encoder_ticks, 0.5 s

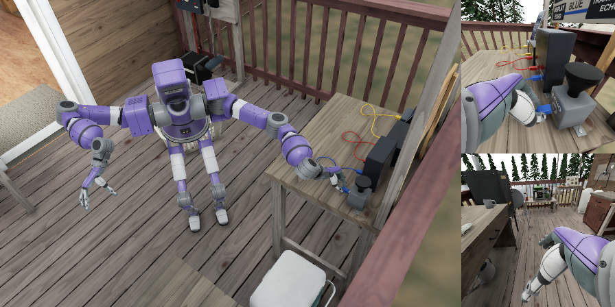R joints 49 111 -5 134 -118 72 -47, 481 -381 154, 54 20 -82, 34 -94 0, 96, tips 15 -12 123, 21 106 124, 4 106 125, -13 107 122. L joints 117 50 -76 50 32 -95 140, 619 604 51, 42 39 -82, 67 -74 0, 5, tips 16 -32 124, 16 -59 125, 7 -45 62, -10 -43 56. Torso joints 299. Base. Camera 1440 62 1256, -69 8 -72, 21 97 -10
2606,3313,1989,3572,710,2862,1508,96,15,-12,123,21,106,124,4,106,125,-13,107,122,3374,2614,1186,2619,2407,965,3639,5,16,-32,124,16,-59,125,7,-45,62,-10,-43,56,299,0,0,2048

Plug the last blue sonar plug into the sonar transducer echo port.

2598,3313,1995,3571,710,2862,1509,96,15,-12,123,21,106,124,4,106,125,-13,107,122,3380,2592,1185,2569,2401,988,3624,0,20,-57,114,20,-34,114,7,-45,62,-10,-43,56,299,0,0,2048
